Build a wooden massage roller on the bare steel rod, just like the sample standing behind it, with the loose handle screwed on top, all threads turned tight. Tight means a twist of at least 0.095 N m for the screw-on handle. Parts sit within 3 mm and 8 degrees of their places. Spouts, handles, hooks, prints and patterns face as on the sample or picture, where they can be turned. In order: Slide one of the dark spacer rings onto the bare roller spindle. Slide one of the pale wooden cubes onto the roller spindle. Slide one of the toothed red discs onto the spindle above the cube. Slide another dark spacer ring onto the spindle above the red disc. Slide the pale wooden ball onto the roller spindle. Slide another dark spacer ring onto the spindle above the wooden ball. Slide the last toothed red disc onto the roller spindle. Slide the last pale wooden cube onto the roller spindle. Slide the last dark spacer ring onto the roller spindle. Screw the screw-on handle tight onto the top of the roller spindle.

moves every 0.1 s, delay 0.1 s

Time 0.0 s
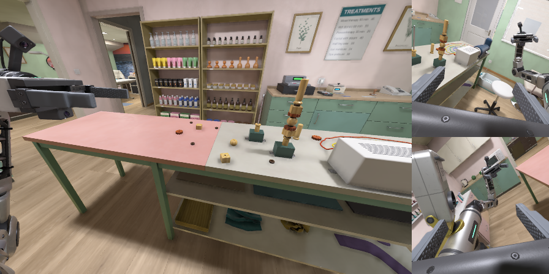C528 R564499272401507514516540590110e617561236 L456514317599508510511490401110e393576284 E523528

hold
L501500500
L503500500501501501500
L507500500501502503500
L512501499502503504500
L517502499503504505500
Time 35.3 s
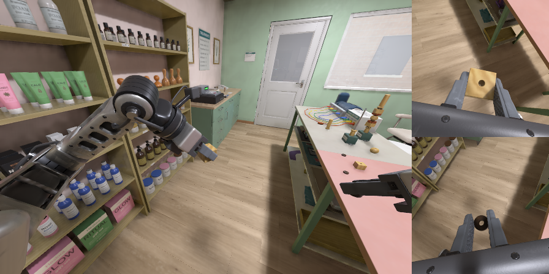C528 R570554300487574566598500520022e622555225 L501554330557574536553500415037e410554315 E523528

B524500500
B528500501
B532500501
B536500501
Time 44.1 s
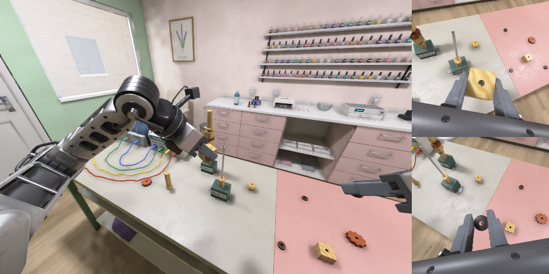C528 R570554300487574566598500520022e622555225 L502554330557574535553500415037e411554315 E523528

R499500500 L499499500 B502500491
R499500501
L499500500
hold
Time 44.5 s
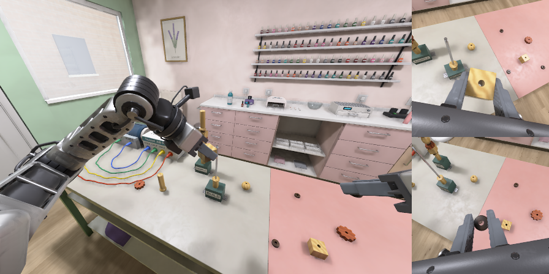C528 R570554300487574566598500520022e622555225 L501554330557574535553500415037e410554314 E523528

hold
hold
E496502
E478511
E452522
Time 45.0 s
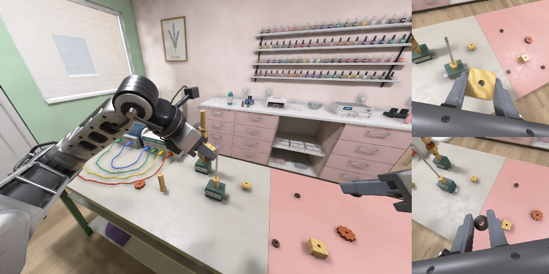C528 R570554301487574566598500520022e622555226 L501554330557574536553500415037e410554314 E523528

E435531
E439529
E460519
hold
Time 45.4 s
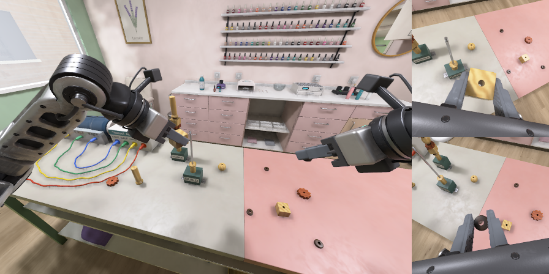C534 R552552315473574561591500541022e619553254 L479552328548574547570500429037e393552293 E510534

hold
hold
hold
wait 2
R486502507500498500500 L485506505500496500500
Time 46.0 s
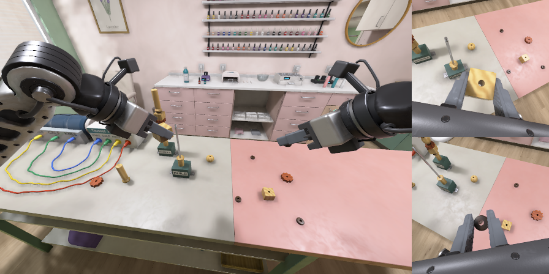C535 R546551319468574559588500548022e617552262 L472551327544574550575500434037e389551286 E506536

R471504515500496500500 L468512510500491500500
R460505520500496500500 L456517514500488500500
R456506522500495500500 L452518515500487500500
R455507523501494500500 L451519515500486500500
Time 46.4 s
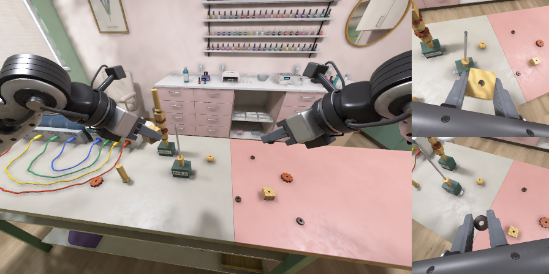C536 R536553324466575557586500551022e610554272 L461556331538574555582500443037e382550276 E506536

R455507523501494500500 L451519515500486500500
R455506523500495500500 L451519515500486500500
R454506523500495501500 L451519515500486500500
R454506523501494501500 L451519515500486500500
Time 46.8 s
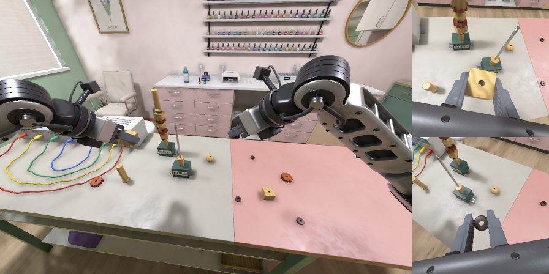C535 R516556334461575554581500558022e595555286 L439564337526574562592500461037e372541257 E506536

R455506523501494500500 L451519515500486501500
R455506523500495500500 L450519515500486501500
R455506524500495501500 L451518514500486500500
R455506524501495501500 L458516512500488500500
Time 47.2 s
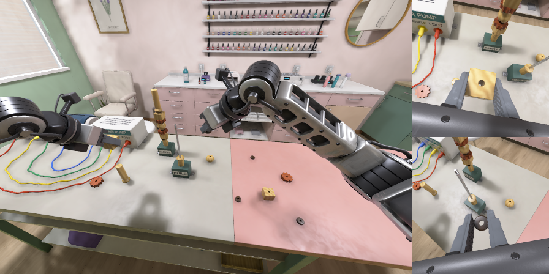C535 R496559344457575551576500565022e578554294 L418572344513574566598500481037e370530248 E506536

R457504525501496500500 L467513509500491500500
R464502523 L481507505500495500500
R472500519500499501500
R485500511 L500500500
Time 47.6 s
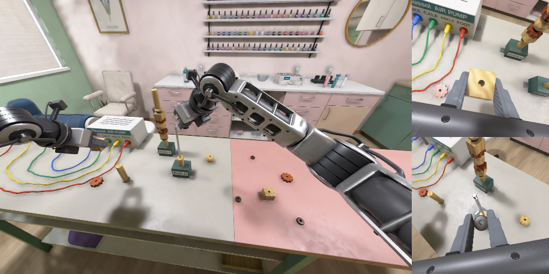C536 R478561354455575548572499569022e562550298 L404578348504574567600500494037e370528246 E506536

hold
hold
hold
R492501510
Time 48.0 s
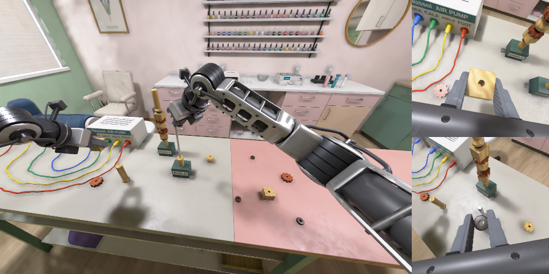C535 R474561356454574548572500569022e558549299 L404578348504574567600500494037e370528247 E506536

R484503518
R486505514
R494506506
R500506502
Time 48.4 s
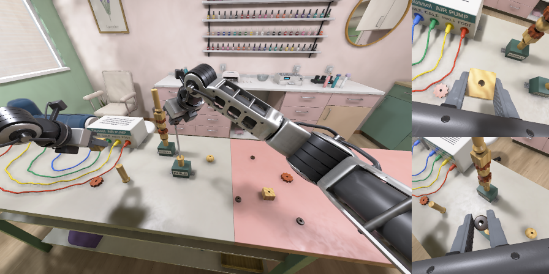C536 R470562361454575548572500569022e552547299 L404578348504574567600500494037e371528246 E506536

R500507500
hold
hold
hold
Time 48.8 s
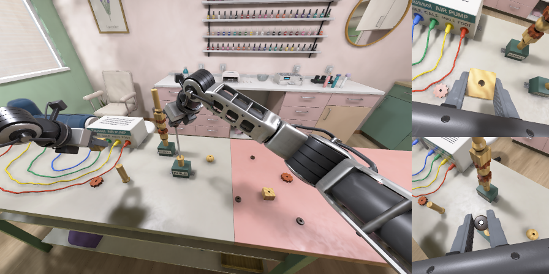C536 R469565362454574548572500569022e552549299 L404578348504574567600500494037e370528247 E506536

R500515500
R500531501
R501543501
R501546500
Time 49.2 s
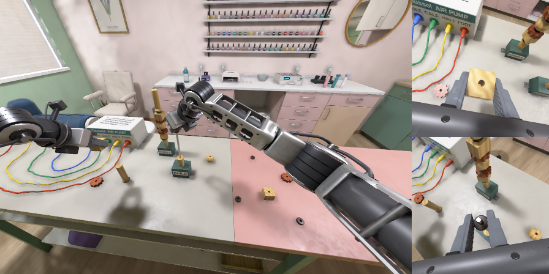C535 R469573362454574548572500569021e552552298 L404578348504574567600500494037e370528247 E506536

R500548499
R499548500
R500545500
R500539500
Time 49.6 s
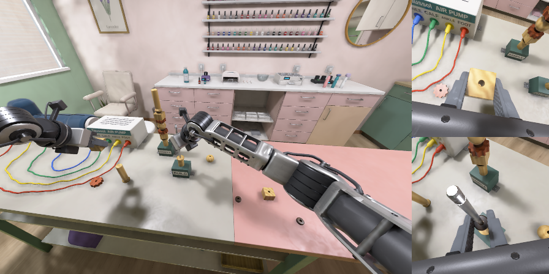C535 R469594362454574548572500569021e553562295 L404578348504574567600500494037e370528247 E506536

R501528500
R500517499500500500519
R500508500
hold
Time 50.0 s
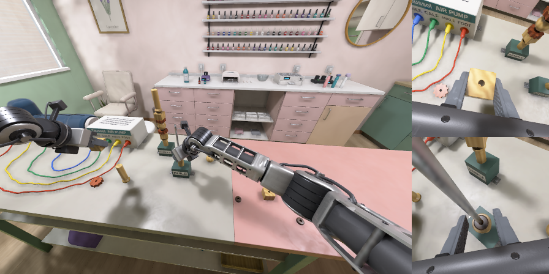C535 R469605362454574548572500569040e553568293 L404578348504574567600500494037e370528247 E506536

hold
hold
hold
hold
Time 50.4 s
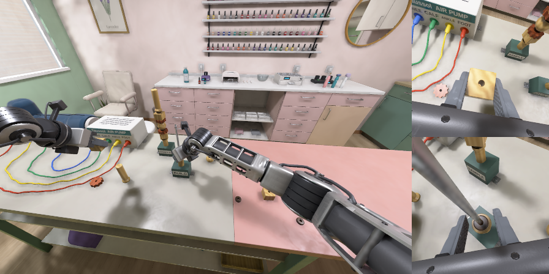C535 R469605362454574548572500569040e553568293 L404578348504574567600500494037e370528247 E506536

hold
hold
R512494489e516507496 L515495499
R525490479500500500503 L531490498
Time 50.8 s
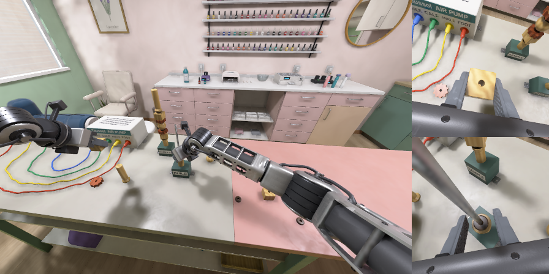C536 R470604361454574548572500569040e553568293 L404578348504575567600500494037e370528247 E506536

R540493481500502500500 L543486497500501501500
R548499488500504500503 L547485498500502500500
R553504492500506500500 L548485498e511539534
R555505495500506500503 L548485497500501500500
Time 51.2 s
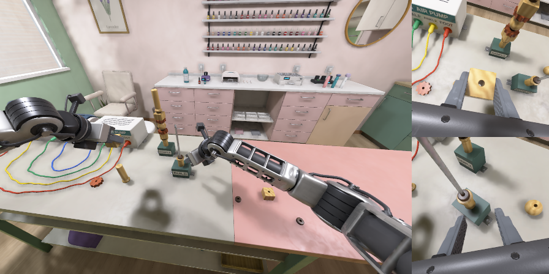C535 R487602354455574550575500566046e569572289 L423572347505575566600500492037e372540255 E506536

R555506496499506500500 L549484497500502501500
R555506497499506500503 L549485497500502500500
R554506496500506500500 L548486497
R554505496500506500503 L548486498500501500500
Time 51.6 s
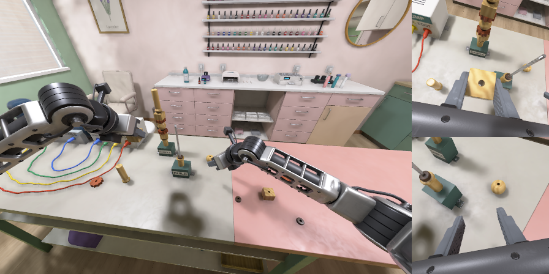C536 R511604353460574554581500559052e587574280 L444565345507574567600500490037e382554274 E506536

R554506496500506500500 L549486501
R554505497500507500503 L548489505500501500500e540497540
R554505497500507500500 L540494511e531490530
R554505496499506499503 L529497514500501500500e521487520
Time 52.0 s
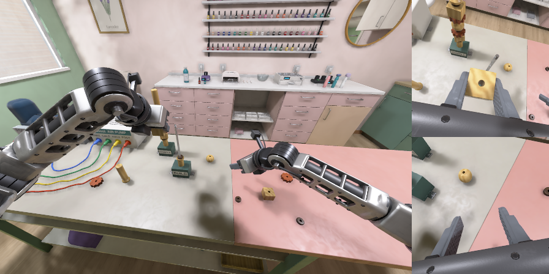C536 R534606351466574558586500551058e602572269 L464560347507574566599500489037e398557293 E506536

R554506496500506499500 L516499510e508492509
R553505496500506500503 Le501497502
R553505496500506500500
R554505497500506500504
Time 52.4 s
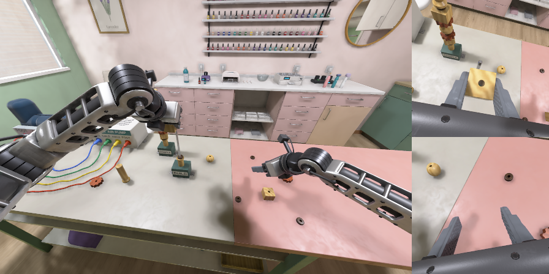C535 R558609350471574561590500543064e613568258 L470560350508574566599500488037e404553298 E506536

R555506496500506500500
R554506496500507500503
R553509498500507500500
R549514500500506500500e507490489
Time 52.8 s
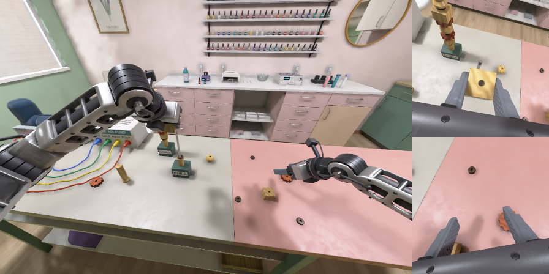C535 R581611348477574563594500534071e620562248 L470560350508574566599500488037e404553298 E506536

R532521504
R513526508
R501519506
R499507502
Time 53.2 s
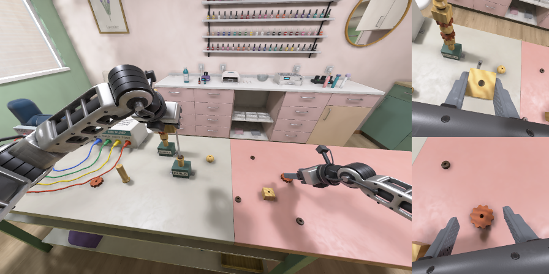C535 R592621350479574564595500530071e621562246 L470560350508574566599500488037e404553298 E506536

R500501500500501500500
hold
hold
L501501512
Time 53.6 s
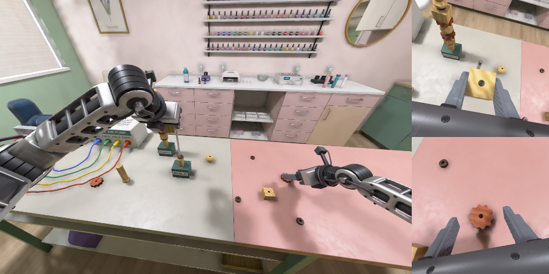C535 R593621350480574564596500529071e620563247 L470560350508574566599500488037e404553298 E506536

L502502524
L502503529
L501503526501501500500
L501504516
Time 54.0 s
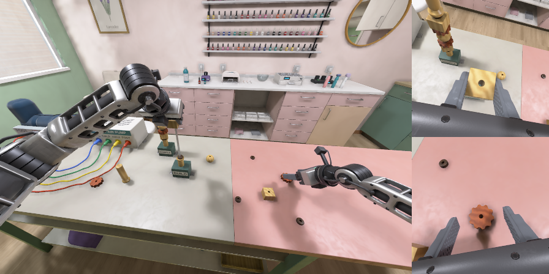C536 R592621350480574564596500529071e620563247 L470561360508575566599500488037e406553299 E506536

L501505506
L500506501
L500506500
hold
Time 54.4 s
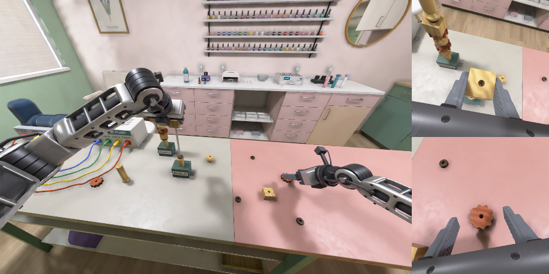C535 R592621350480574564596500530071e620563247 L471563363508574567599500488037e407554300 E506536

hold
hold
hold
L500514500
L500529500
